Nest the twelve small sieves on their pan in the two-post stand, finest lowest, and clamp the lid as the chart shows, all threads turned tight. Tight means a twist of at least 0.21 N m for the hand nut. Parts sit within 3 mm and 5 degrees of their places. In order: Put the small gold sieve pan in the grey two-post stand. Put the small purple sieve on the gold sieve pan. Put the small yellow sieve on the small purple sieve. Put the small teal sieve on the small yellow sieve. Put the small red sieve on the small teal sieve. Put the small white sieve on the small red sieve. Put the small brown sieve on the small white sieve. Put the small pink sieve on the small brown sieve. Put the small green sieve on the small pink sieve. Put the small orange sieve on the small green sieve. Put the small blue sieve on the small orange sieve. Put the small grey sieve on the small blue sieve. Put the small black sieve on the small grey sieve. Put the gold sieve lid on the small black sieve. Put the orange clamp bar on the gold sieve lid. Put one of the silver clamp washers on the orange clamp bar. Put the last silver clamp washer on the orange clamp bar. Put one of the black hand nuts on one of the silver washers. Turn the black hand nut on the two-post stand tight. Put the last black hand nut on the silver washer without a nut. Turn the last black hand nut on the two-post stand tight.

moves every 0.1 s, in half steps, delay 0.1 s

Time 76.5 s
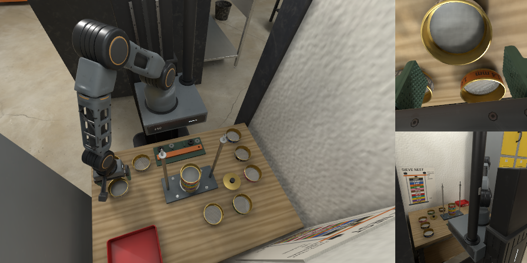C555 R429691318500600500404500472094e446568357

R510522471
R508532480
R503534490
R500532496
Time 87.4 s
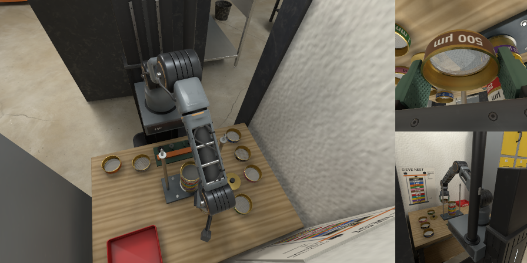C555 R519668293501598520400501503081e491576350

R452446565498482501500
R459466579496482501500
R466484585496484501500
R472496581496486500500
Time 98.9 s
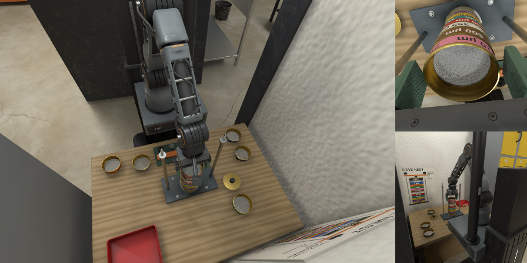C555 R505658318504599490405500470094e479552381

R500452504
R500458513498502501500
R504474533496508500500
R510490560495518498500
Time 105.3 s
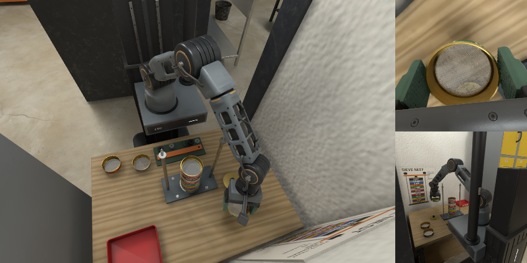C555 R542665285497595469401500511081e504574359

R402448483504472500500
R404452501501472502500
R409456519498474501500
R423458546496476500500
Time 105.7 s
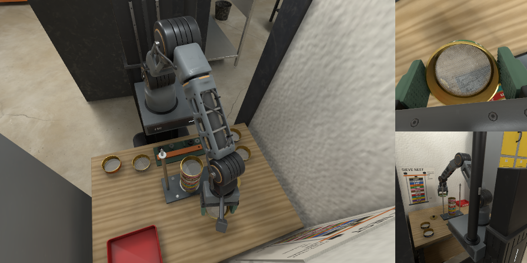C555 R522654283503596471400500491081e491565362

R435462571494480500500
R452468590492484501500
R463476601491486499500
R471486600493486498500
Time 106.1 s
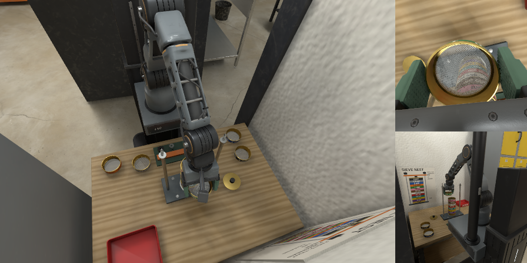C555 R510647298508594466403500477081e480554377

R475496593493488498500
R484512566496492500500
R492524537497496499500
R499526515
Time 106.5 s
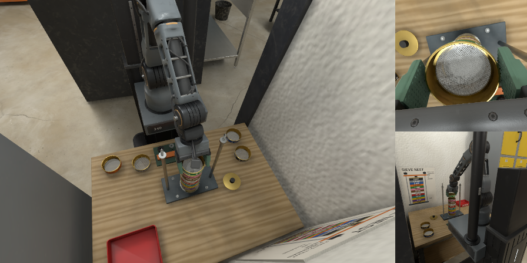C555 R505647315511592462405499470081e474548394

R500518504
R501512502
R500512500
R500510500
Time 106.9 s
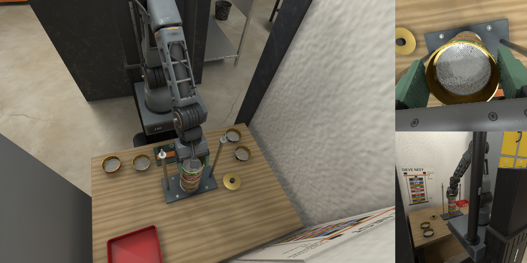C555 R505651316512592462405500470081e474548393

R500506500
R500502500
hold
hold
R500502500500500500514
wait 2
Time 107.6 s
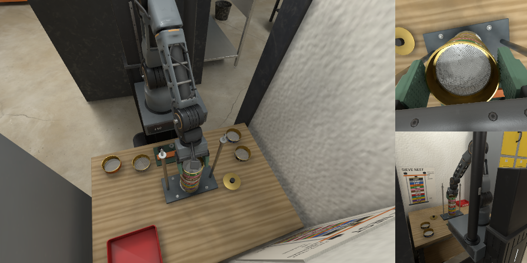C555 R505652316511592462405500470081e475549392

hold
hold
hold
hold
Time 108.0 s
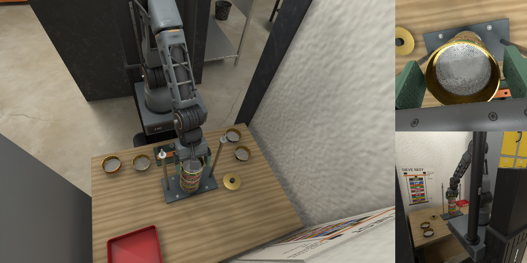C555 R505652316512592462405500470094e475549391

hold
R500486500
R500464500
R497452503
R493460509
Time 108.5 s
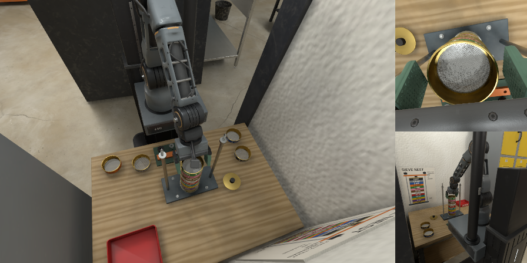C555 R505649316512592462405500470094e474548394

R479474523504500500500
R458490543510500503500
R437502555512502504500
R418514556515502505500
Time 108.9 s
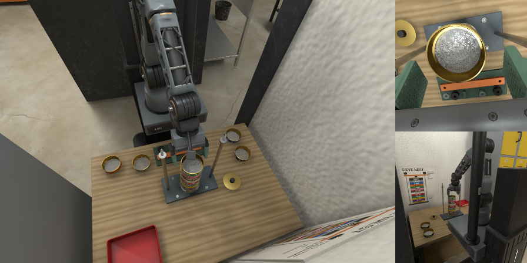C555 R501643321511593465405500470094e470547402

R406526546517504506500
R402536534517504506500
R403546525517504506500
R404554518517504504500
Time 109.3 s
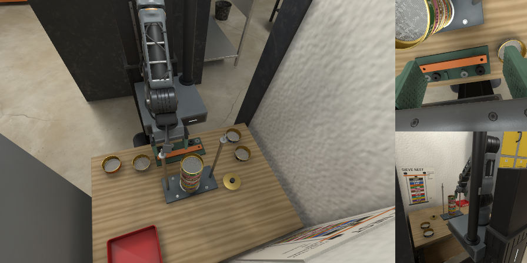C555 R482648331507597475404500472094e468547409

R406558516515504505500
R406562516515504505500
R407562515515506505500
R409562513515506505500
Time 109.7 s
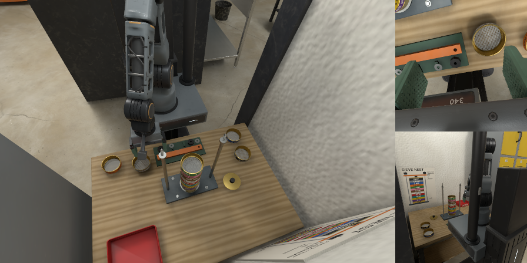C555 R463659335504599486403501474094e467547399

R409562514513504506500
R407564515513504506500
R409562514513504506500
R410562516512504504500
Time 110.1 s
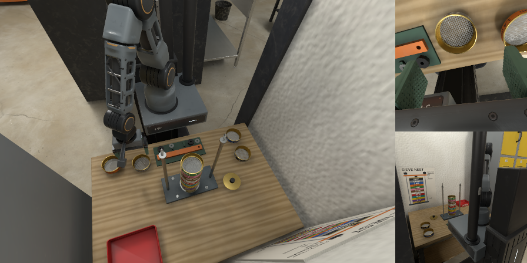C555 R444672338501600496403500477094e460551383

R410562516512504504500
R410562516512504504500
R420554515512504504500
R436544511510504505500
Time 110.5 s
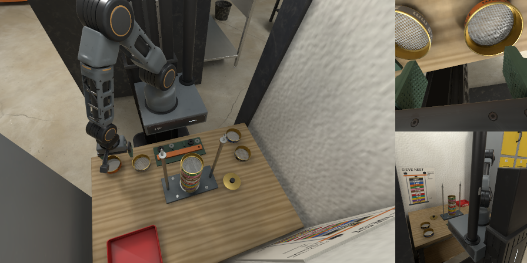C555 R426685342500600505402501480094e446559371

R458530507
R480514503
hold
hold
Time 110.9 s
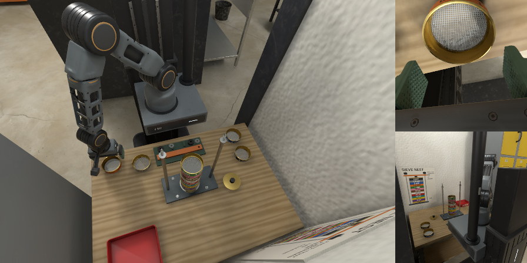C555 R416691344498600510402500482094e438564367

hold
R503504484
R504510471
R504524471502500499500
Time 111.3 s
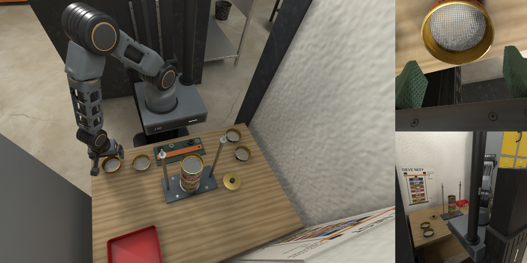C555 R416691343498600509402500482094e439565366

R504534483
R502534493
R499528496
R499516498
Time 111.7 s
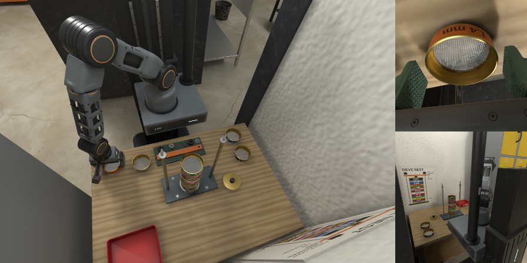C555 R417697339498599510402500482094e437570360

hold
hold
R500500500500500500460
R500500500500500500460
